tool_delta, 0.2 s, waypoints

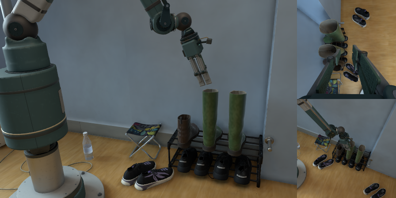R 268 338 1222, 36 93 -4, -39 11 -91, 45. Camera 1002, -2 33 94, 100 6 0

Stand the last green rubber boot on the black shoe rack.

R505527488498500500543
